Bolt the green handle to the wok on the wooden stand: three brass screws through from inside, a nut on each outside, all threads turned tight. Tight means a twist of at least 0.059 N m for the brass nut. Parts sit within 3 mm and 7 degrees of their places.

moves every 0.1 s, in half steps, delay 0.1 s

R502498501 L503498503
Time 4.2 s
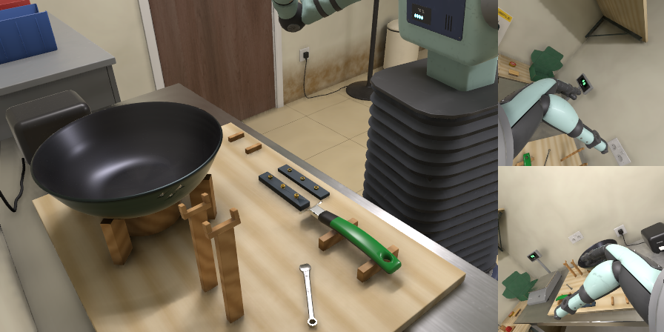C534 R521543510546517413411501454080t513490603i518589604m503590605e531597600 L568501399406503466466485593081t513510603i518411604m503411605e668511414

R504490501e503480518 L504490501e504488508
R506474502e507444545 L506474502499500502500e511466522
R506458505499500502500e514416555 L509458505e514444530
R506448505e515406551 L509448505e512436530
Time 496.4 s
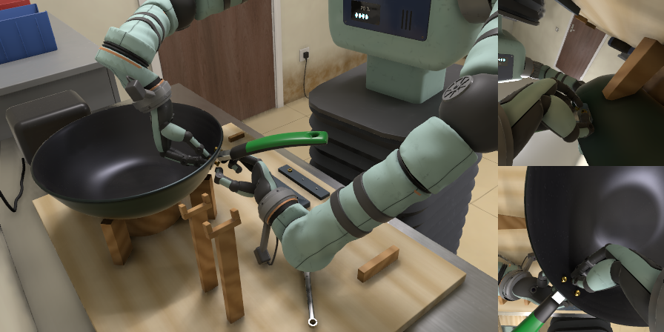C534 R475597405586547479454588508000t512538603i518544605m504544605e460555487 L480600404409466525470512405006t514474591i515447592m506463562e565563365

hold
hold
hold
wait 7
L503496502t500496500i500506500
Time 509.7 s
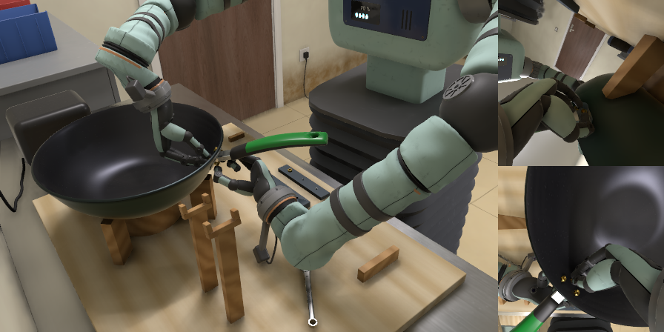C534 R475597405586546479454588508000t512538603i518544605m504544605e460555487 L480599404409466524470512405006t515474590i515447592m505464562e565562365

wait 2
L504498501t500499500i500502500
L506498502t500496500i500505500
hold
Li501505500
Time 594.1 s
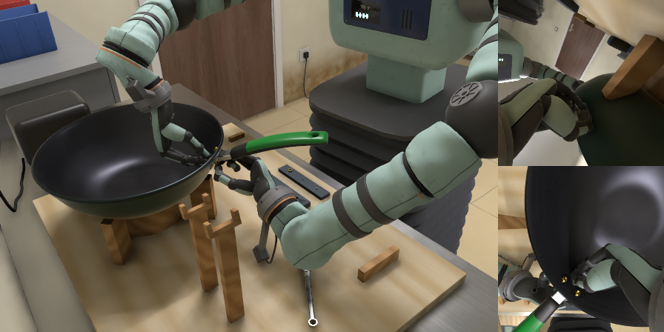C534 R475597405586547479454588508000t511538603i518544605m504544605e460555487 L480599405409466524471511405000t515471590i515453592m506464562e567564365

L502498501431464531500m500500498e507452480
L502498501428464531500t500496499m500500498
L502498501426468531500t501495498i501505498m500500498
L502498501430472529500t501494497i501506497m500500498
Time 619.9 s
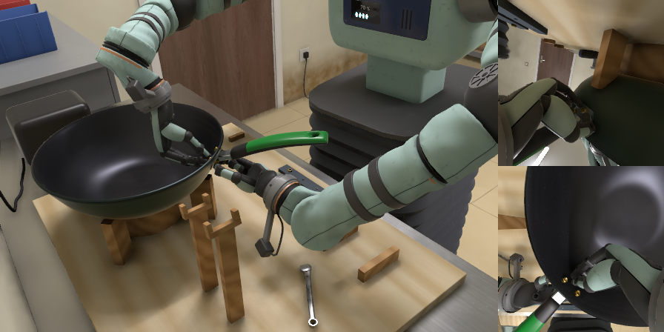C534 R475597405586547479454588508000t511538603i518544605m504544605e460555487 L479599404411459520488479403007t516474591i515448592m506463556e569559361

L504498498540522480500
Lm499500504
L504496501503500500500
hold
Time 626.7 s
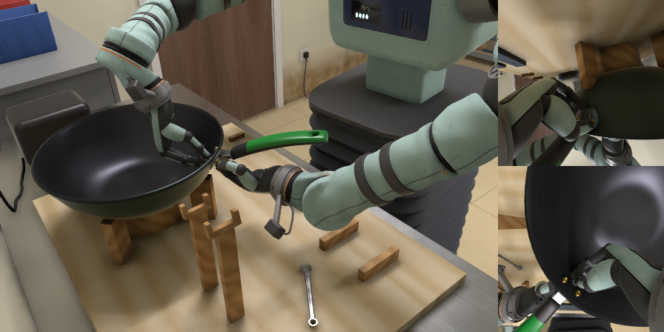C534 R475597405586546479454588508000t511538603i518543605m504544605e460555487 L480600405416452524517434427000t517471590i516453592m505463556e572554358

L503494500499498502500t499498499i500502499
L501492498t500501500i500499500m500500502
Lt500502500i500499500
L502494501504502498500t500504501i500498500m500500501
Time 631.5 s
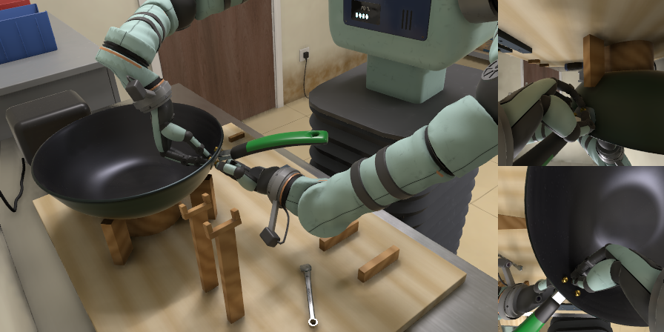C534 R475597405586547479454588508000t511538603i518544605m504544605e460555487 L479599404413455520500458409005t517474590i518450592m506463556e569557360

L504496501571536466500t499499500i499498500m500500503
L504496498564536469500t498499500i498499500m500500505
L504496498539522482500i498499500m500500505
L504498501515508494500i498499500m500500504
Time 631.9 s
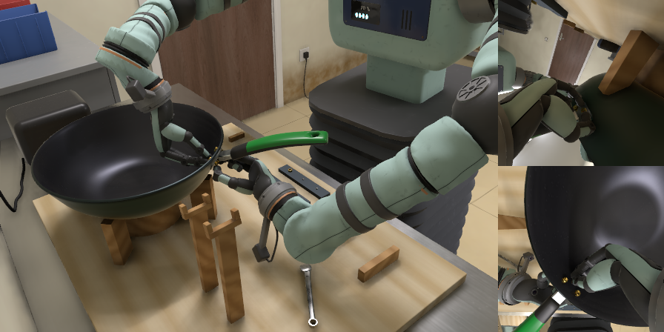C534 R475597405586547479454588508000t511538603i518544605m504544605e460555487 L479599404409465523473505404006t516474590i517448592m506464558e567564364

hold
Li499500500
Li499500500
hold
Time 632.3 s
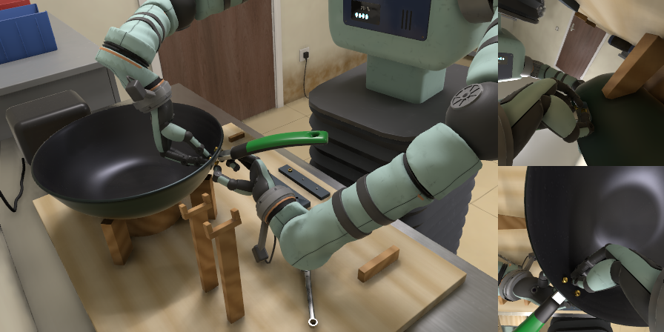C534 R475597405586546479454588508000t511538603i518544605m504544605e460555487 L479599405409466524470512405006t515473590i516447592m506464562e567565365

hold
hold
hold
hold
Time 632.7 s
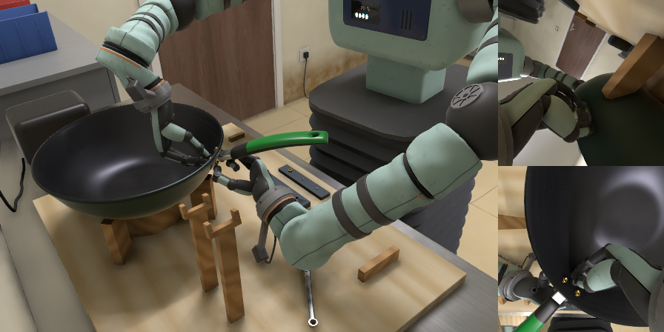C534 R475597405586546479454588508000t511538603i518544605m504544605e460555487 L479599405409466524470512405006t515473590i515447592m506464562e567565365

hold
hold
hold
Lt499497500i500503500
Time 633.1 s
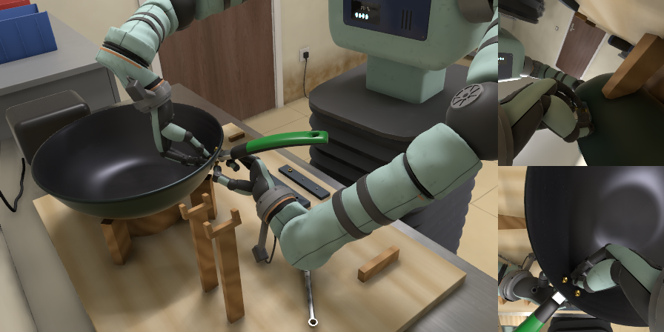C534 R475597405586546479454588508000t511538603i518544605m504544605e460555487 L479599404409466524470512405006t515473590i515447592m506464562e567565365

L504496501t500496500i501505500
hold
Lt500497500i500505500
Lt500502500i500505500
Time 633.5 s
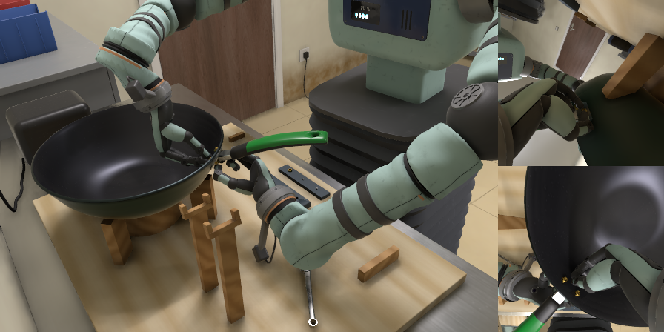C534 R475597405586546479454588508000t511538603i518544605m504544605e460555487 L480599405409466524470512405001t515471590i516451592m506464562e567565365

L503496502495496504500i500503500
L502496501469482514500t500498499i500502498
L502498501445468526500t501496498i501502498m500500498
L502498501433464532500t501495499i501504498e509456482
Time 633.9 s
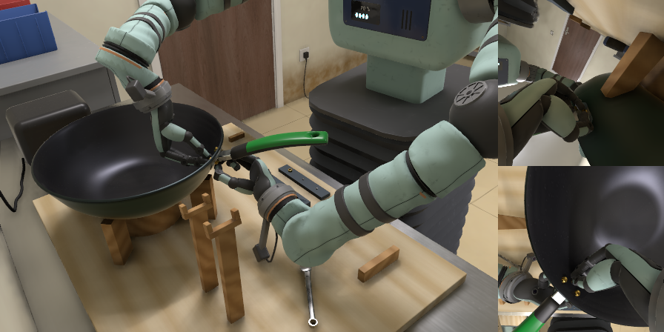C534 R475597405586546479454588508000t511538603i518544605m504544605e460555487 L479599405410463521479495402000t515471590i516454592m506464562e568561362

L502498501427466532500t500496499m500500497
L502498501426468531500t500495499i501505498m500500497
L502498501431472528500t500495498i501506497
L502496501457484517500t500494497i501507496m500500498
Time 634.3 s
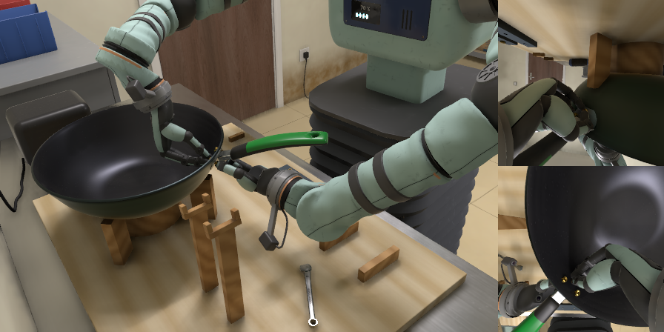C534 R475597405586547479454588508000t511538603i518544605m504544605e460555487 L480599405414454520507449414000t515471590i516454592m506463559e571555359

L502496501484494508500t499493497m500500498
L502494501496498502500i501508495m500500498
Lt498492496m500500498
Lt498491496i502509495m500500498
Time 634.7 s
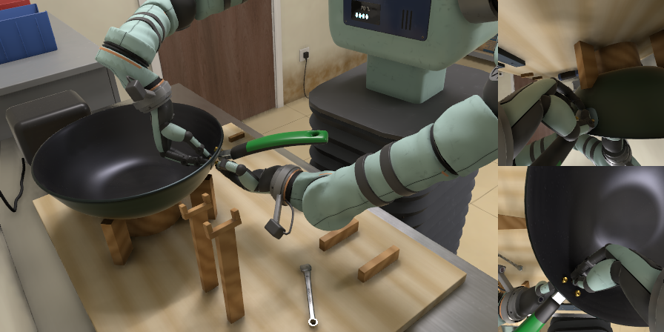C534 R475597405586546479454588508000t511538603i518544605m504544605e460555487 L480600405416452523518434427000t517470590i515453592m506463556e573555358

Lt499493497i502508496
Lt499498499i500503499m500500501
L501494498t500501500i499500500
Lt500502500i499499500
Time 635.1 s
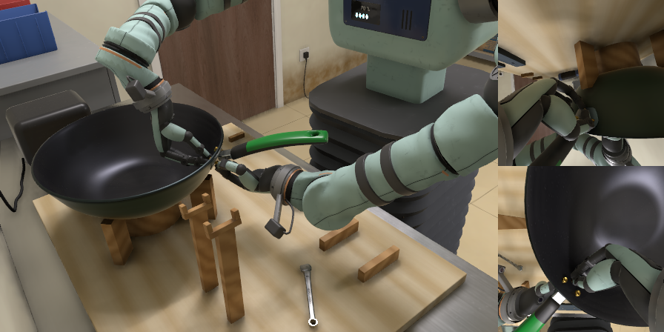C534 R475597405586546479454588508000t511538603i518544605m504544605e460555487 L480599405416452523518434427000t517470590i517453592m506463555e573555358

L502494501504502498500t500503500i500498499
L502494501533512487500t500504500i500497499
L503494500561524476500t499505501i499496500
L503496500570532471500
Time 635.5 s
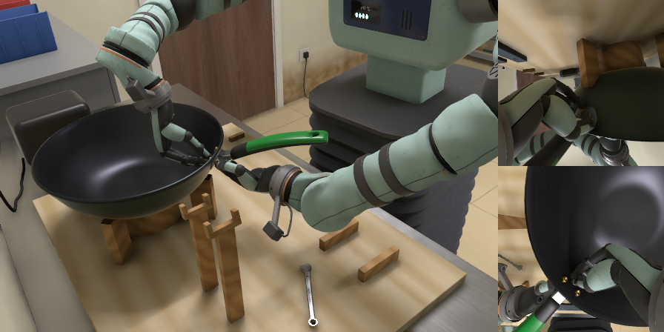C534 R475597405586547479454588508000t511538603i518544605m504544605e460555487 L479599405415453521512442420002t518472590i516451592m506463556e572555358

L503496500570536468500t499501500i499498500
L506496499571538466500i500498500m500500501
L506496499566536470500m500500502
L503496500540522480500t499499500m500500503
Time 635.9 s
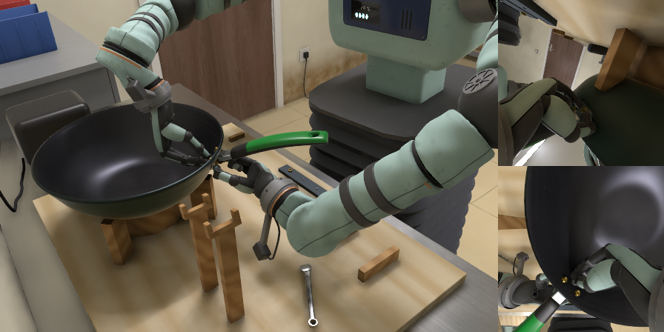C534 R475597405586546479454588508000t511538603i518544605m504544605e460555487 L479599404410463522480493402007t517474590i515448592m506463556e568561362

Lm500500504
Li500501500
Lt499500501m500500503
Lt499500500
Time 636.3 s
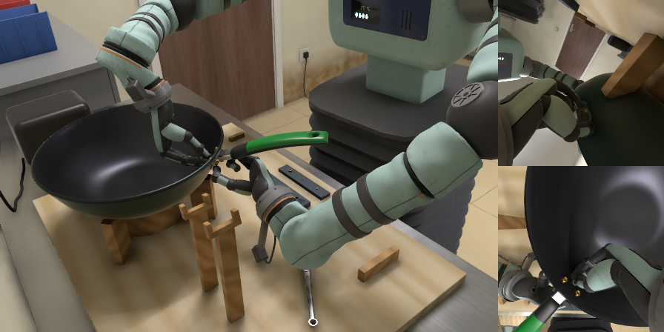C534 R475597405586546479454588508000t511538603i518544605m504544605e460555487 L479599404409467524470512405006t516474590i515447592m506463560e567565364

hold
Lt499497500i500504500
L504496501t500496500i501505500
L505496504t500496500i501505500
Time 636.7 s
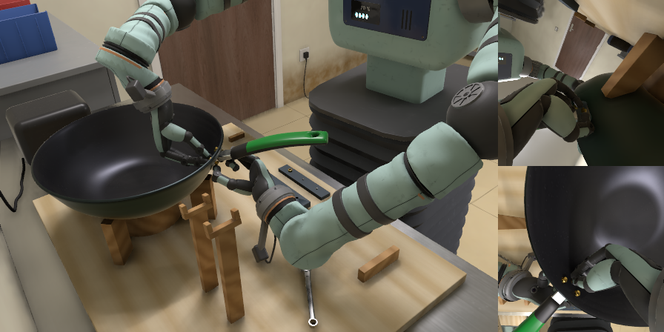C534 R475597405586546479454588508000t511538603i518544605m504544605e460555487 L479599404409467524470512405005t515473590i515448592m506464562e567565364

Lt500497500i501505500
Lt500502500i501505500
Lt500501499i500501499
L503498500492496504500t500497498i500503497m500500499
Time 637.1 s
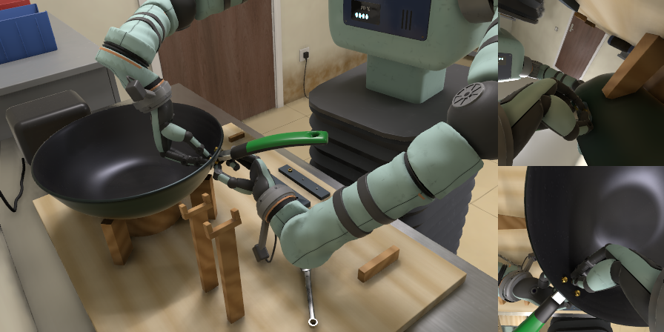C534 R475597405586546479454588508000t511538603i518544605m504544605e460555487 L479599405409467524470512405000t515471591i516454593m506464562e567565364

L503498500467480517500t501492496i501506495m500500497
L502498501441466528500t501491496i501508495
L503498502430464532500m500500497e509456482
L502498501427466532500t501491496i502509495m500500497
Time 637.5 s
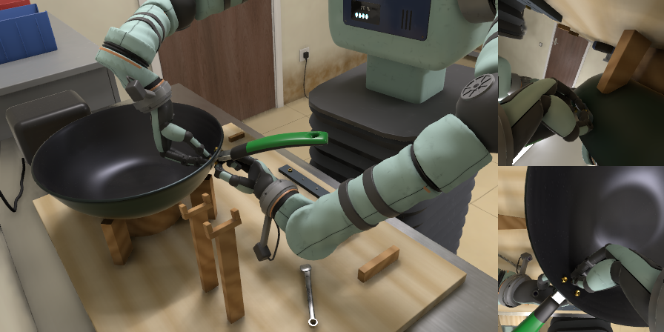C534 R475597405586546479454588508000t511538603i518544605m504544605e460555487 L479599405410461520484486402000t515471590i516454591m506463560e569560362

L503498500426468531500
L503498500434474527500m500500497
L503498502462486516500
L503496502
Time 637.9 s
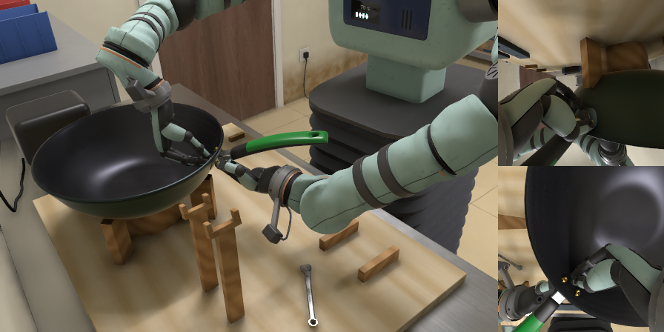C534 R475597405586546479454588508000t511538603i518544605m504544605e460555487 L480599405415452522515438423000t517470590i516454592m506463557e572555358

Lt498492496m500500498
hold
Lt498494497i501506496
L503494500t499499499i500502499m500500501
L501492498t500501500i500499500
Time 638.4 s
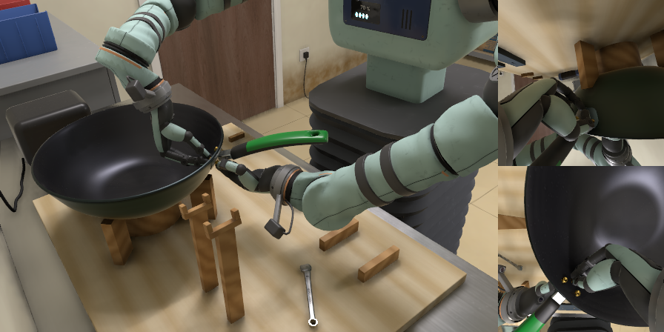C534 R475597405586546479454589508000t511538603i518543605m504544605e460555487 L480600405416451523517434427000t517470590i516454592m506463554e573555358

Lt500502500i500498500
L503494500508502496500t500503500i500498500
L503494500537514485500t500504501i500497500
L503494500562526475500t499506501i499497500
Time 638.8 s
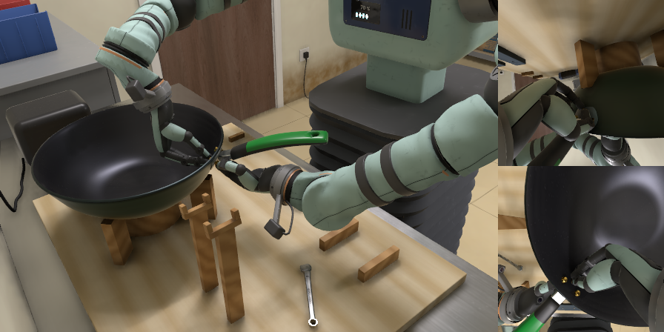C534 R475597405586546479454588508000t511538603i518544605m504544605e460555487 L480599405415452523516436425001t518471590i515452592m506463555e573555358

L503496500572534469500t499504501i499497500
L503496500573536468500t500501500
L503496500571536466500t499499500i500498500m500500503
L504498501560534471500m500500504
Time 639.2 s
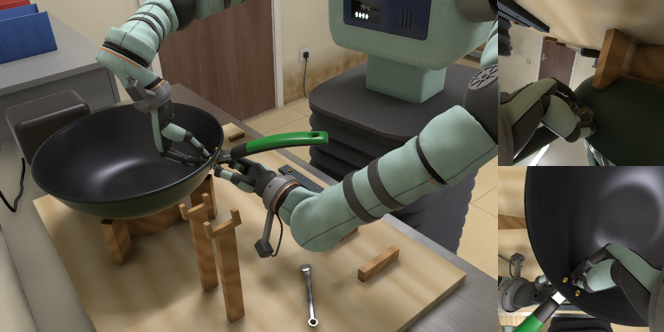C534 R475597405586546479454588508000t511538603i518544605m504544605e460555487 L479599404410462521482489402007t517475590i515448592m506463555e568562363

L504498501534520486500t498499500m500500505
L503496500511506496500m499500504
L504496501
Lm500500502
